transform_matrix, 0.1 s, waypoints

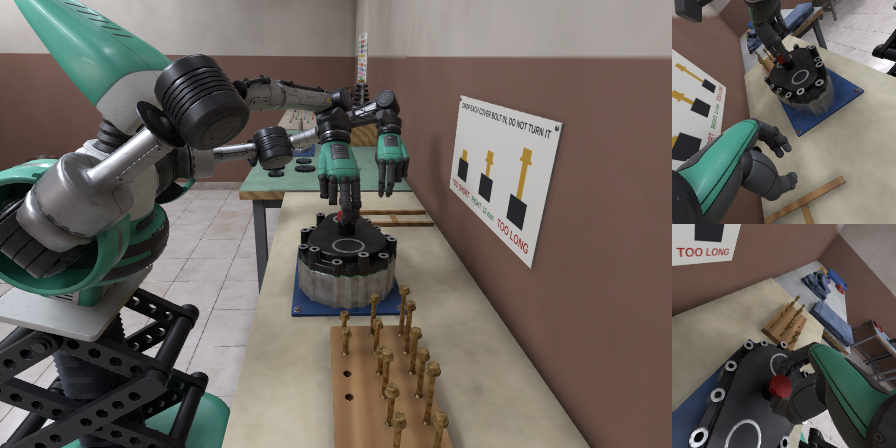R 537 -23 146, 0 0 -100, 10 -100 0, 30, tips 14 24 124, 24 69 125, 6 69 125, -10 43 56, -22 42 51. L 646 226 119, -1 2 -100, 0 100 2, 30, tips 15 -24 124, 24 -69 125, 6 -69 125, -10 -40 66, -21 -39 60. Base. Camera 485 -762 429, 4 92 -38, 100 -4 1
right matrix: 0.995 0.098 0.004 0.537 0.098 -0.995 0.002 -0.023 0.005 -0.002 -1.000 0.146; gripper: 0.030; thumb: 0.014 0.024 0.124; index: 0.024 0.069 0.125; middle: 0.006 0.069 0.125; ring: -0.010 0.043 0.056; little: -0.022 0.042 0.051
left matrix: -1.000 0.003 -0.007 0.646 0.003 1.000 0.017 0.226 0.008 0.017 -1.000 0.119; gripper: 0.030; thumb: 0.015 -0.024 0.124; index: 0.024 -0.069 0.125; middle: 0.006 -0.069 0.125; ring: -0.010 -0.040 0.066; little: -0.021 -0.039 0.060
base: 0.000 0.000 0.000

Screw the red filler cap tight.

right matrix: 0.994 0.107 0.003 0.537 0.107 -0.994 0.006 -0.023 0.003 -0.005 -1.000 0.146; gripper: 0.032; thumb: 0.015 0.023 0.124; middle: 0.006 0.070 0.125; little: -0.021 0.042 0.051
left matrix: -1.000 0.003 -0.008 0.647 0.003 1.000 0.018 0.226 0.008 0.018 -1.000 0.118; thumb: 0.015 -0.025 0.124; ring: -0.010 -0.041 0.066; little: -0.021 -0.039 0.059
